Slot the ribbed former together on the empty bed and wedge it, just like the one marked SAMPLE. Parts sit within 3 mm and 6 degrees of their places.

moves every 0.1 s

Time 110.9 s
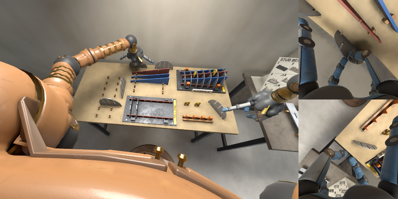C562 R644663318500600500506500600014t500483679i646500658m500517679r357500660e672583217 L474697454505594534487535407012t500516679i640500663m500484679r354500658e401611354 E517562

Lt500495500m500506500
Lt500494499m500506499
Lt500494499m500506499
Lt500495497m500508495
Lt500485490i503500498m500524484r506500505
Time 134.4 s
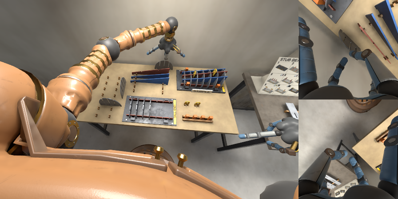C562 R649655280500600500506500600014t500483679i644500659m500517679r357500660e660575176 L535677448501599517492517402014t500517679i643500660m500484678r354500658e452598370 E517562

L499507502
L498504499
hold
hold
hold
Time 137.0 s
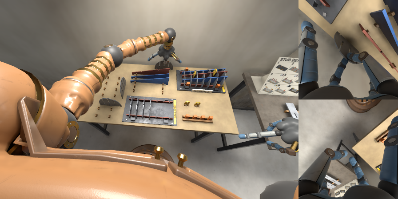C562 R649655279500600500506500600014t500483679i644500659m500517679r357500660e660575175 L534692448501598519492519402000t500508677i631500670m500491678r364500665e455605367 E517562

L498494499r508500505
L499488499i499500501r508500505e502492503
L499480499i496500502r508500505e499489504
L498466499r508500505e497485506
L498453499i497500502r509500505e495481507
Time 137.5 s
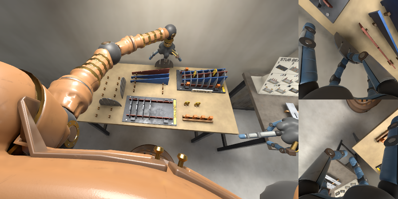C562 R649655279500600500506500600014t500483679i644500659m500517679r357500660e660575175 L534686448501598519492519402000t500508677i628500672m500491678r375500672e452601368 E517562

L498444497500501500500i495500503e493477508
L497443490499503500500e491477508
L494455473499511501500i498500501r503500501e480485505
L490472456498519502500i499500500r503500501e468495500
L487487446497523502500e465502497
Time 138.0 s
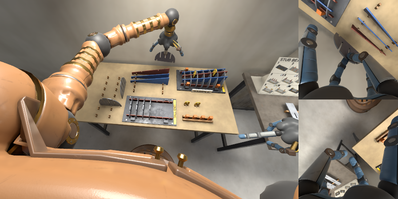C562 R649655279500600500506500600014t500483679i644500659m500517679r357500660e660575175 L532660437503598519476519405000t500508677i623500674m500491678r384500677e439593371 E517562

L486494442497524502500i498500501e467506495
L487499441496525502500i496500502e470508493
L488499441496526502500e473506493
L488499441497526502500e475505493
L488499440497525501500e477504493
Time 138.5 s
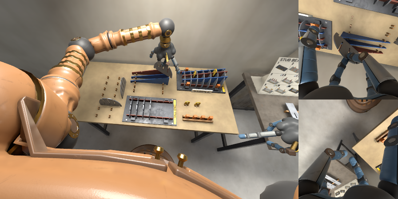C562 R650655280500600500506500600014t500483679i644500659m500517679r357500660e660575176 L526659405508599513434515426000t500508677i619500676m500491678r385500677e421597367 E517562

L487499440497525501500e479503493
L487498441497525501500e480503493
L487499441497526500500e481502493
L487499441498526500500e483503493
L488498441498525500500e485502494
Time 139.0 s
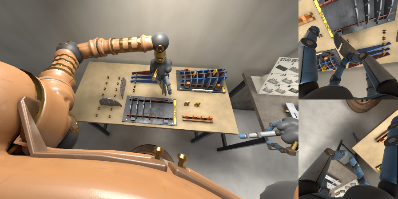C562 R650655280500600500506500600014t500483679i644500659m500517679r357500660e661575176 L520659373511599506407513465000t500508677i618500676m500491678r385500677e409599363 E517562

L488499441498525499500e487501494
L488502443498525499500e488502494
L489509447498523499500e491507493
L492522463499516499500e494513492
L495533480499508500500e496518491
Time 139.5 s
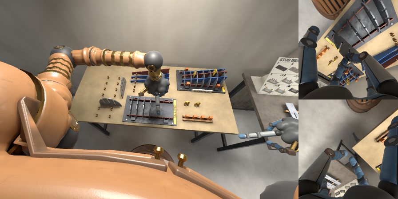C562 R650655280500600500506500600014t500483679i644500659m500517679r357500660e661575176 L515664346514599500401514505000t500508677i618500676m500491678r385500677e402602359 E517562

L497534492499503500500e498516492
L498527497e499512494
L499517498e500508496
L499508499
hold
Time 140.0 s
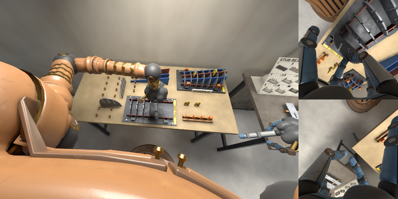C562 R650656280500600500506500600014t500483679i644500659m500517679r357500660e661575176 L515678344514599499401514507000t500508677i618500676m500491678r385500677e401608355 E517562

hold
hold
hold
hold
hold
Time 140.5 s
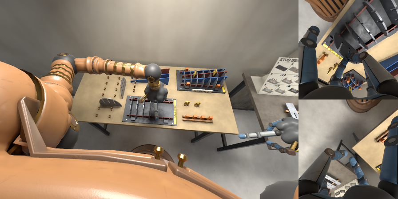C562 R650656280500600500506500600014t500483679i644500659m500517679r357500660e661575176 L515678344514599499401514507000t500508677i618500676m500491678r385500677e401608355 E517562

L498499499500501500500
L498501499500502501500
L499502499500502502500
L499503499501502502500
L498503499
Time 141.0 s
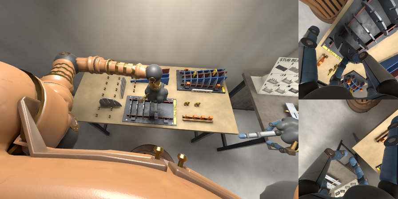C562 R650656280500600500506500600014t500483679i644500659m500517679r357500660e661575176 L515680344512599499401512510000t500508677i618500676m500491678r385500677e403608357 E517562

L498503499
L499503499
L499504500
L499504500
L498503499
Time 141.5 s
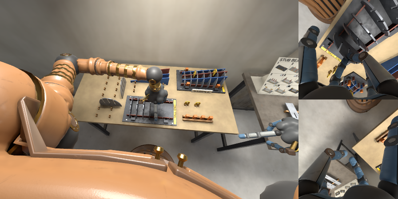C562 R650656280500600500506500600014t500483679i644500659m500517679r357500660e661575176 L515683344511599499401511511000t500508677i618500676m500491678r385500677e403609356 E517562

L498503499
L499503499
L499503499
L499503499
L498503499
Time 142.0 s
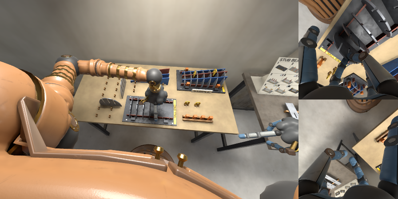C562 R650656280500600500506500600014t500483679i644500659m500517679r357500660e661575176 L515686344511599499401511510000t500508677i618500676m500491678r385500677e403611355 E517562

L498503499
L499504499
L499504500
L499503500
L498502499499500499500
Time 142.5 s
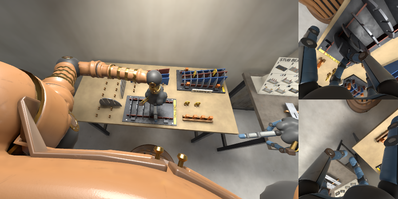C562 R650656280500600500506500600014t500483679i644500659m500517679r357500660e661575176 L515689344511599499401511511000t500508677i618500676m500491678r385500677e403612355 E517562

L498502499
hold
L499502499
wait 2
Lt500486491m501521486
L498500499t500499500m500501500
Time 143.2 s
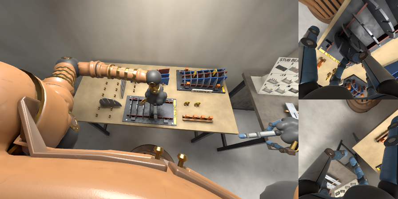C562 R650656280500600500506500600014t500483679i644500659m500517679r357500660e661576177 L515689344512599498401512510000t500508677i618500676m500491678r385500677e403612354 E517562

Lt500501500m500499500
L499498499t500501499m500499499
L499491499t500502499m500499499
L497482499t500502499m500499499
L491472500500496501500t500504500m500497500
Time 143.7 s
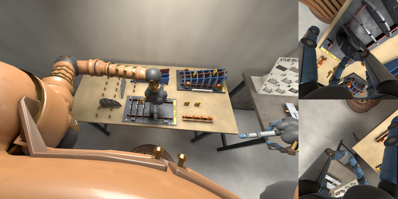C562 R650656280500600500506500600014t500483679i644500659m500517679r357500660e661575176 L514683344512599498401512510005t500512677i618500676m500488678r385500677e402611355 E517562

L481468502499491501500i506500497m500497500r493500497
L463477504498482502500t500503501i516500491m500497501r483500491
L445490506497473503500t500502501i517500490r483500490
L437496507497469503500t500502501i513500491m500498501r484500489e445499463
L436497507497468503500i508500494r485500489e447497459
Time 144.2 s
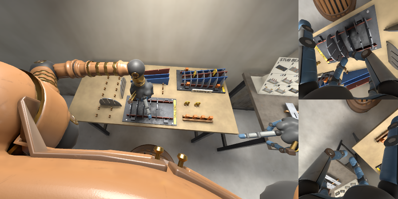C562 R650655280500600500506500600014t500483679i644500659m500517679r357500660e661575176 L490675347509600499406508466013t500516678i636500666m500484679r364500665e382608344 E517562

L437497507498468503500i505500496
L438497507498468503500i505500496r493500495
L438497506498468504500i505500496r497500497
L437497507498468504500i505500495
L437497507498468503500i505500495r498500498
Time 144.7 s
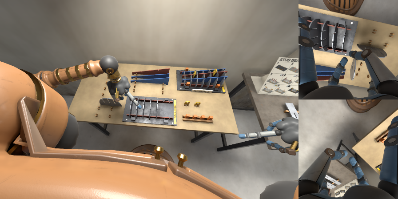C562 R650655280500600500506500600014t500483679i644500659m500517679r357500660e661576177 L456673351505600499442502418014t500516679i642500661m500483679r358500661e358606316 E517562

L437497507499469503500i505500496e473492451
L439497507499470504500e477492455
L444498506499471503500e483494459
L458504504500478502500i501500499e491499469
L473510502500487502500
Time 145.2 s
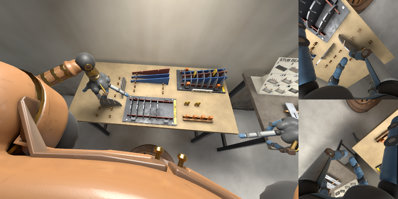C562 R650655280500600500506500600014t500483679i644500659m500517679r357500660e662576177 L429673355502600499486500401014t500516679i646500657m500483679r356500659e347604291 E517562

L488510501500494502500
L497508500
L500504500
hold
hold
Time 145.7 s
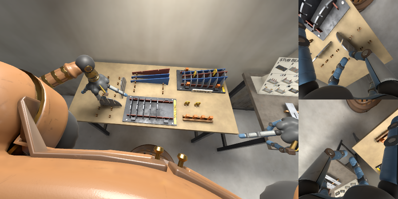C562 R650655280500600500506500600014t500483679i644500659m500517679r357500660e661575177 L426676355500600499492499400014t500516679i646500658m500483679r355500659e347605288 E517562

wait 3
L500501499
hold
L500500499
hold
hold
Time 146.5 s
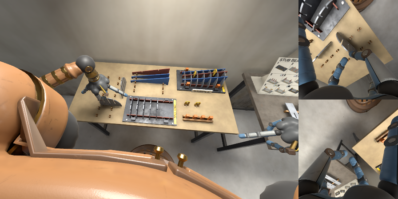C562 R650655280500600500506500600014t500483679i644500659m500517679r357500660e661575177 L426677355500600499492499400014t500516679i646500658m500483679r355500659e347606289 E517562

L500507499
L500515499
L500521500501500500500
L500523500
L499520499
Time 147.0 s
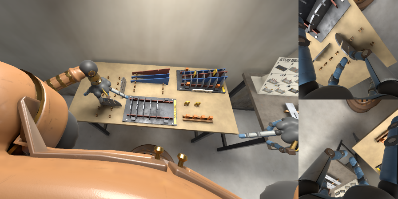C562 R650655280500600500506500600014t500483679i644500659m500517679r357500660e661575177 L427685355500600500492500400014t500516679i646500658m500483679r355500659e348610287 E517562

L499514499
L500507499
hold
hold
hold
L499500499t500495500m500505500r499500498
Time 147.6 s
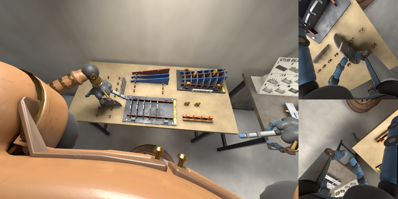C562 R650655280500600500506500600014t500483679i644500659m500517679r357500660e661575177 L427689355500600500492500400014t500516679i646500658m500483679r355500659e349611286 E517562

L499501499
Lt500495500m500506499
L500500500500499499500t500495500m500506499
Lt500495500m500505500
L500499499500500500500t500495497m501507496r495500496
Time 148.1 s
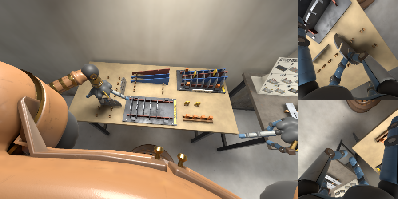C562 R650655280500600500506500600014t500483679i644500659m500517679r357500660e661576177 L427689355501600500493500400002t500510680i646500658m499489680r359500662e349612286 E517562

Lt500485489i495500504m501524483r498500498
Lt500476481i493500506m500537469r502500502
Lt500473479i492500506m500539466r507500505
L499498499t500473480i492500506r507500505
L499497499i492500506m500538468r507500505
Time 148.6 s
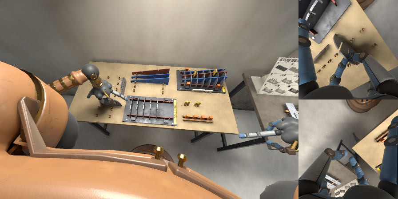C562 R650655280500600500506500600014t500483679i644500659m500517679r357500660e661575177 L427690355500600500492500400000t500508678i637500665m500491678r365500667e349612286 E517562

L499495499i492500505r508500505
L500489499i492500505r508500505
L500480499i492500505r507500504
L500465499i492500505r507500504
L500453499i491500505
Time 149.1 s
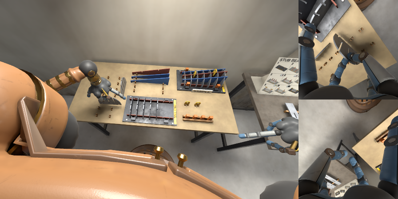C562 R650655280500600500506500600014t500483679i644500659m500517679r357500660e662575177 L427681355500600500492500400000t500508678i625500673m500491678r376500674e348609287 E517562

L501445499500501500500e493475513
L506443498500503500500i495500502m500538467r503500501e493469520
L522451497500510500500i496500501e496458537
L539465495499517500500i497500501r503500501e504463551
L552481494499522500500r504500501e517481559
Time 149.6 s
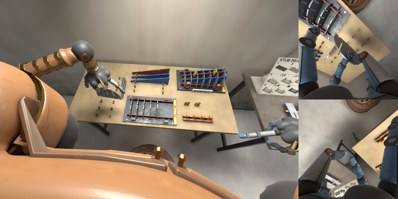C562 R650655280500600500506500600014t500483679i644500659m500517679r357500660e662575177 L433657355500600501482501402000t500508678i616500677m500491678r381500676e346591302 E517562

L558493492499526500500e527497561
L559498491500527500500e534501561
L559498491500526499500e539502559
L558498492500526499500e544502557
L558498492500527499500e550501555
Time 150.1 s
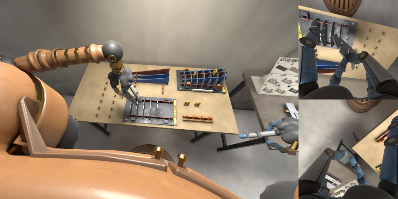C562 R650655280500600500506500600014t500483679i644500659m500517679r357500660e661575176 L465654350500600500438500422000t500508678i616500677m500491678r385500677e366591335 E517562

L559498492500526499500e554500552
L559498491500526499500e558499548
L559498491500526499500e560498543
L558497492500526499500e562498537
L557497492500526499500e563498531
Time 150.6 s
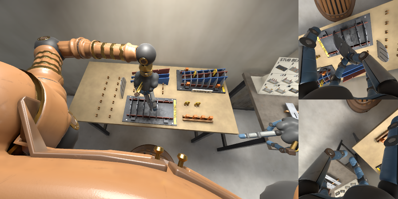C562 R650655280500600500506500600014t500483679i644500659m500517679r357500660e661575176 L501654346499600500406499466000t500508678i616500677m500491678r385500677e398590361 E517562

L556499492500526499500e562497526
L552507493500524499500e557500519
L544516494500520499500e546505512
L527528496500513498500e527512503
L510536498500506498500e509517497
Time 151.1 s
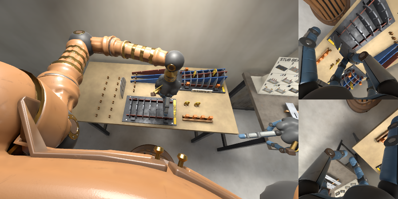C562 R649656280500600500506500600014t500483679i644500659m500517679r357500660e660575176 L526662343499600499400499506000t500508678i616500677m500491678r385500677e426592370 E517562

L500535499
L497528500
L498517500
L498508500
hold
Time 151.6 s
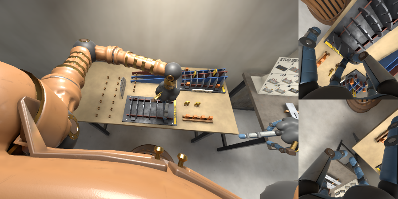C562 R650655280500600500506500600014t500483679i644500659m500517679r357500660e661575176 L527676343500600499400500508000t500508678i615500677m500491678r385500677e426599368 E517562

L499499499
hold
hold
hold
hold
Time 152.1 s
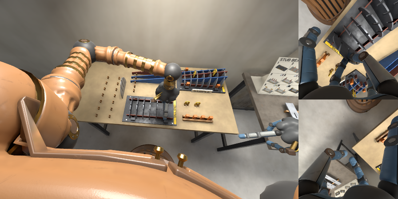C562 R650655280500600500506500600014t500483679i644500659m500517679r357500660e660575176 L527677343500600499400500507000t500508678i615500677m500491678r385500677e426599368 E517562

L498497500
hold
hold
L498498499
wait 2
L499498499501501500500
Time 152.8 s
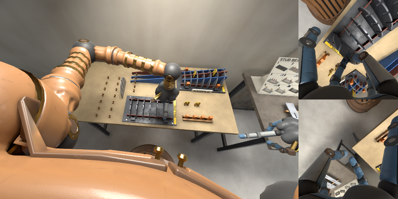C562 R650655280500600500506500600014t500483679i644500659m500517679r357500660e660575176 L527677343500600499400500507000t500508678i615500677m500491678r385500677e425599368 E517562

L498500499501502500500
L498502499
L498503499500501499500
L498503499500501499500
L498503499
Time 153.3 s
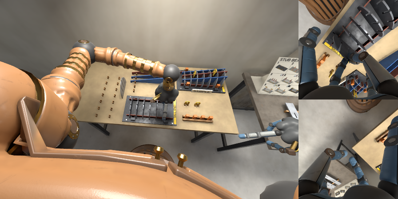C562 R650655280500600500506500600014t500483679i644500659m500517679r357500660e660575176 L527679343501600500401501510000t500508678i615500677m500491678r385500677e425600367 E517562

L499502499
L499502499
L499503499
L499503499
L498503499
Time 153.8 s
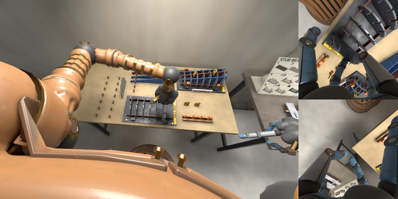C562 R650655280500600500506500600014t500483679i644500659m500517679r357500660e660575176 L527682343501600500401501510000t500508678i615500677m500491678r385500677e425601367 E517562

L498503499
L499503499
L499502499
L499502499
L499503500t500474481m500539466
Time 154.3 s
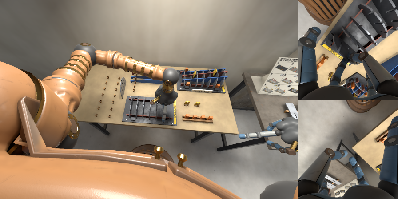C562 R650655280500600500506500600014t500483679i644500659m500517679r357500660e660575176 L527684343501600500401501510000t500508678i615500677m500491678r385500677e425603366 E517562

L499503500
L498503499
L498503499
L499503499
L499501499
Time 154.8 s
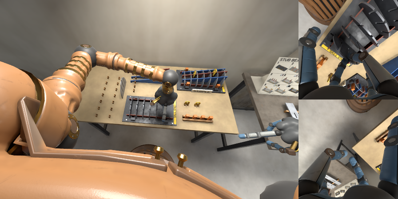C562 R650655280500600500506500600014t500483679i644500659m500517679r357500660e661575176 L527687343501600500401501510000t500508678i615500677m500492678r385500677e425604366 E517562

hold
hold
L498502499t500486491m500522485
Lt500501500m500501500
L498501499m500499500
L498499500t500501500m500499500
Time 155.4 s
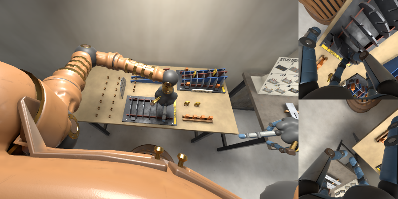C562 R650655280500600500506500600014t500483679i644500659m500517679r357500660e661575177 L527687343501600500401501510002t500511678i615500677m499489679r385500677e425604366 E517562

L499492500t500501499m500498499
L498482500t500502499i502500499m500498499r498500499
L492471503t500505500i514500493m500495500r487500493
L483467509i521500489r483500491
L466477519t500503501i520500488r479500487e466479498
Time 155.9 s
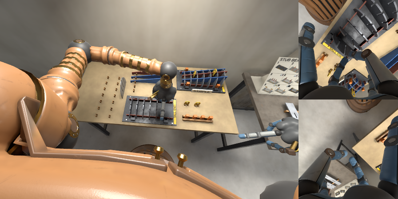C562 R650655280500600500506500600014t500483679i644500659m500517679r357500660e660575176 L522675346501600500401501510012t500516678i633500668m500484678r371500670e420599367 E517562

L452490528i514500490r486500491e450480491
L444495533i506500495r490500493
L444495532i508500493r493500495
L445495532500500501500i505500495r494500495
L446496532e455483478
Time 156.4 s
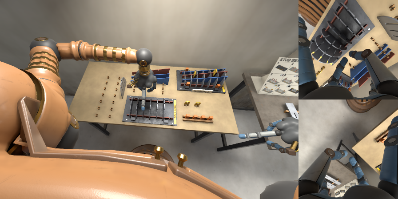C562 R650655280500600500506500600014t500483679i644500659m500517679r357500660e661575176 L493672364501600500401501511013t500516679i645500659m500484679r356500659e392590357 E517562

L446496532500499501500e458481477
L445496533i501500499e462483476
L445495533e465486475
L445495532e470487476
L446496532e473487477
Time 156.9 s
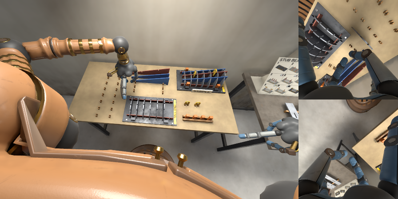C562 R650655280500600500506500600014t500483679i644500659m500517679r357500660e661575176 L463670382501600499400501510013t500516679i646500658m500484679r354500658e370581343 E517562

L450497530501499501500e478489480
L461502522e486495486
L475509514e493501492
L489510506
L497508501
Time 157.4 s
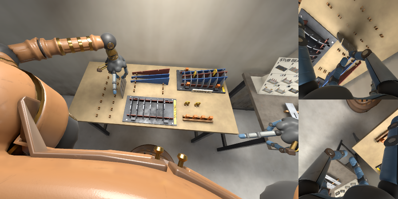C562 R650655280500600500506500600014t500483679i644500659m500517679r357500660e661576176 L448673391500600500400500509013t500516679i646500658m500484679r354500658e363579336 E517562

L500505499
hold
hold
hold
L499499499
L499503499
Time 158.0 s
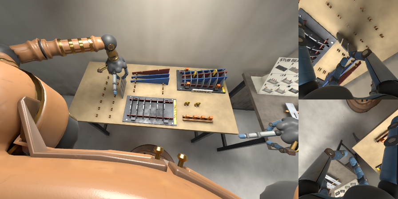C562 R650656280500600500506500600014t500483679i644500659m500517679r357500660e661576176 L448674391500600500400500509013t500516679i646500658m500484679r354500658e363580336 E517562

L500510499
L500517500500499499500
L500523500
L500523499
L500517499
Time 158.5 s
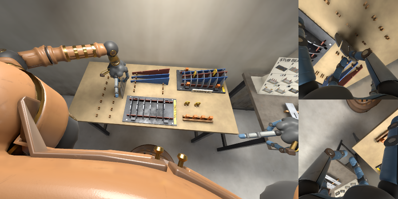C562 R650656280500600500506500600014t500483679i644500659m500517679r357500660e661576176 L449685391500600500400500508013t500516679i646500658m500484679r354500658e364586335 E517562

L500510499
hold
hold
hold
hold
L499500500t500498500m500502500
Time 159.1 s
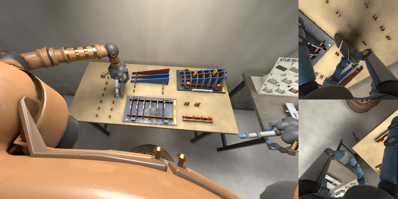C562 R650656280500600500506500600014t500483679i644500659m500517679r357500660e661576176 L449686391500600500400500508013t500516679i646500658m500484679r354500658e365588335 E517562

Lt500495500m500504500
L499500499m500505500
Lt500495500m500505500
Lt500495500m500505500
Lt500495500m500505500
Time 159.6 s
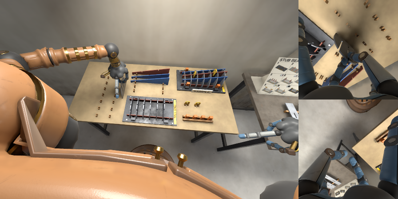C562 R650656280500600500506500600014t500483679i644500659m500517679r357500660e661576176 L449687391500600500400500508002t500510680i646500658m500489680r354500658e365588335 E517562

Lt500495496i499500501m500509494r501500501
Lt500485489i495500504m500525482r505500504
Lt500475480i492500506m500538468r508500506
Lt500473479i492500506m500538467r508500506
Lt500473480i492500506m500538468r508500506
